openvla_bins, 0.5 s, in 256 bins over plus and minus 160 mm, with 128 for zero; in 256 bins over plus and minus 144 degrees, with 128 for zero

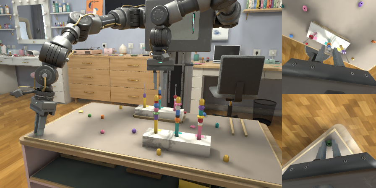R -377 137 774, -18 98 7, -72 -18 67, 19. L 82 -33 916, 1 97 25, -100 -2 8, 26. Base. Camera 355, 0 -97 -25

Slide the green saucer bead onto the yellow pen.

133 108 125 128 128 128 38 128 116 123 128 128 128 61 128 128 128
